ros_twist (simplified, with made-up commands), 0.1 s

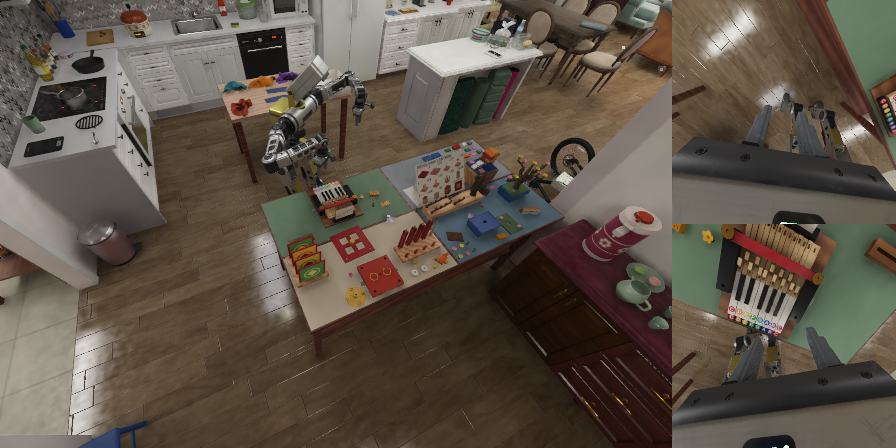R 354 -271 279, 0 -1 -100, -4 -100 1, 60. L 350 270 282, 0 1 -100, 1 -100 -1, 34. Base. Camera 935 -1360 1407, -24 55 -80, 90 44 3

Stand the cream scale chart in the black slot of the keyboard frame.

right_twist: {linear: {x: -0.010, y: 0.001, z: -0.001}, angular: {x: 0.00, y: -0.01, z: 0.10}}
right_gripper: {position: 0.060}
left_twist: {linear: {x: 0.000, y: 0.000, z: 0.000}, angular: {x: 0.00, y: 0.00, z: 0.00}}
left_gripper: {position: 0.034}
cmd_vel: {linear: {x: 0.000, y: 0.000}, angular: {z: 0.00}}
